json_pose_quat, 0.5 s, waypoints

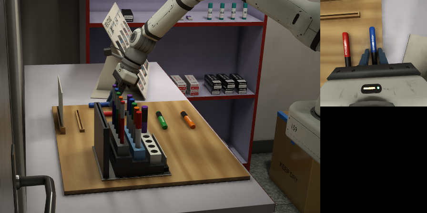R 581 -491 29, 44 1 -90, 2 -100 0, 26. Base. Camera 865 1089 630, -26 -90 -36, -97 26 4
{"arm": {"position": [0.581, -0.491, 0.029], "rotation": [0.004, -0.974, -0.009, -0.227], "gripper": 0.026}, "base": [0.000, 0.000, 0.000]}

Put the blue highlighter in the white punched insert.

{"arm": {"position": [0.578, -0.489, 0.031], "rotation": [0.005, -0.974, -0.009, -0.225], "gripper": 0.000}}
